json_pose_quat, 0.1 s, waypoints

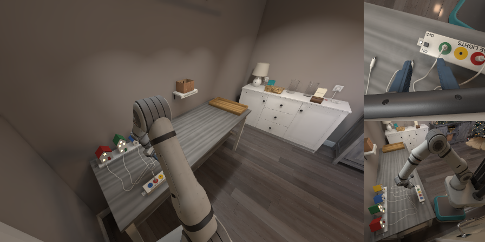R 541 -23 917, -24 -43 -87, -65 74 -19, 40. Base. Camera 2 108 1551, 74 -39 -55, -47 -88 0
{"arm": {"position": [0.541, -0.023, 0.917], "rotation": [0.190, 0.319, -0.913, 0.168], "gripper": 0.040}, "base": [0.000, 0.000, 0.000]}

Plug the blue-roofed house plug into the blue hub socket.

{"arm": {"position": [0.576, -0.059, 0.883], "rotation": [0.307, 0.221, -0.917, 0.125]}, "base": [0.001, 0.000, 0.000]}
